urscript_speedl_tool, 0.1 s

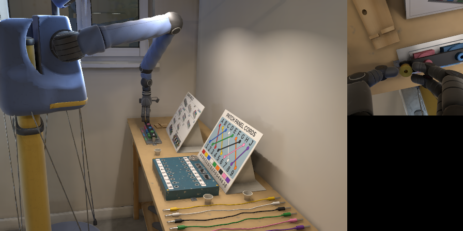R -169 644 2144, 1 100 -1, -6 -1 -100, 28, tips 0 -26 158, 15 24 160, -15 25 160. Base. Camera 1566, 1 27 96, 100 -2 0

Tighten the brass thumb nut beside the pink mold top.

speedl(in_tool([0.000, 0.000, 0.000, 0.00, 0.03, -1.94]), a=5)
rq_move(208)
set_thumb([0.000, 0.000, 0.000])
set_index([0.000, 0.000, 0.000])
set_middle([0.000, 0.000, 0.000])
set_base([0.000, 0.000, 0.00])
